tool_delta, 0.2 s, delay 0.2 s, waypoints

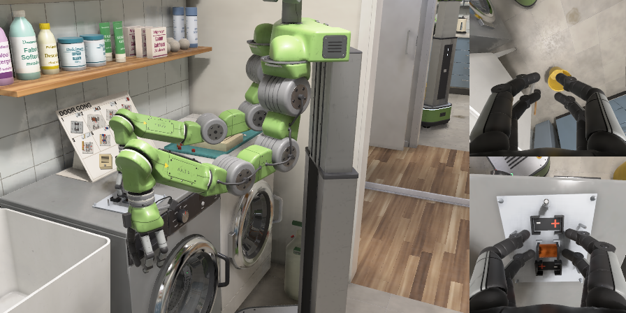R -344 686 1532, 8 100 -4, -40 0 -92, 55, tips 18 -36 147, 18 35 147, -18 32 145, -18 -31 145. L -204 624 1002, 5 100 -6, 61 -8 -79, 24, tips 18 20 147, 18 -20 147, -18 -20 146, -18 20 146. Base. Camera 1573, 0 34 94, 100 0 0

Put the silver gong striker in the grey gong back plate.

R500500498500502500501t500500500i500500500m500504502r500495502 L500499500500500500499t500500500i500500500m500500500r500500500 B501500500
